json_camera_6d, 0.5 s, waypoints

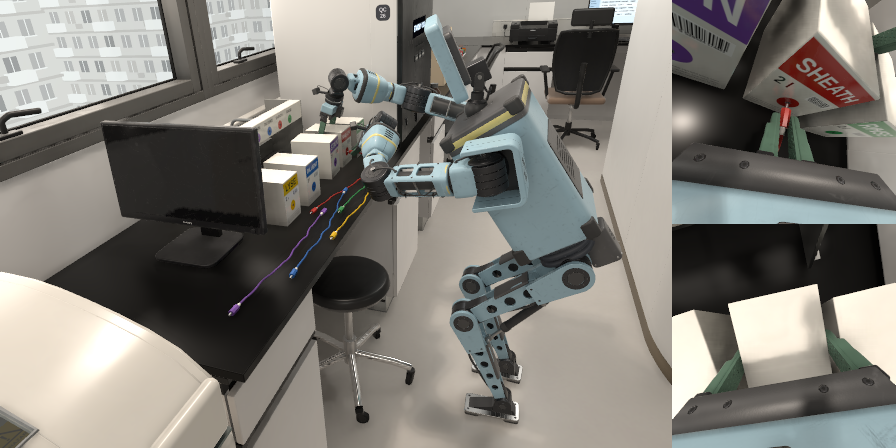R -39 -363 1882, -23 79 56, 36 -47 81, 100. L 74 -284 1868, -47 34 82, 31 -80 51, 13. Base. Camera 1504, -6 -89 -45
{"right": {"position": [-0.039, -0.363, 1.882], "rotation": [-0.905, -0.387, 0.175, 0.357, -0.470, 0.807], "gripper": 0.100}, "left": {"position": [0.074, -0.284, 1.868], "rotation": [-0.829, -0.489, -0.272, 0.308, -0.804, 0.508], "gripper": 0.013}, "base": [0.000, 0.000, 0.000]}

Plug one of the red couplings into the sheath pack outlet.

{"right": {"position": [-0.041, -0.346, 1.887], "rotation": [-0.900, -0.391, 0.194, 0.365, -0.430, 0.826], "gripper": 0.090}, "left": {"position": [0.061, -0.286, 1.874], "rotation": [-0.827, -0.492, -0.272, 0.311, -0.804, 0.507], "gripper": 0.000}, "base": [0.000, 0.000, 0.000]}
